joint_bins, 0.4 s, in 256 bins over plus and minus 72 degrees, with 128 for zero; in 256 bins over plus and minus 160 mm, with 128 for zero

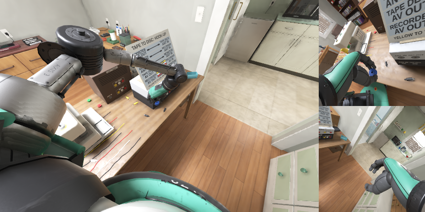R joints 93 113 -47 128 103 -80 20, 313 -397 545, 14 -1 -99, 99 0 14, 44, tips 16 17 125, 24 76 125, 6 76 125, -10 40 66, -21 39 59. L joints 96 25 -116 85 86 -101 165, 469 188 192, 0 0 -100, 28 -96 0, 20, tips 15 -27 124, 24 -59 125, 6 -65 125, -10 -43 56, -22 -42 51. Torso joints 332. Base. Head 20 48. Camera 92 28 644, 59 23 -77, 34 -94 -1

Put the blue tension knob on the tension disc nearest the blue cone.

128 128 128 128 128 128 128 117 128 128 128 128 128 128 128 128 128 128 128 128 128 128 128 128 128 128 128 128 128 128 12 128 128 128 129 127 129 128 129 127 128 128 128 128 128 128 128 94 162 124 128 128
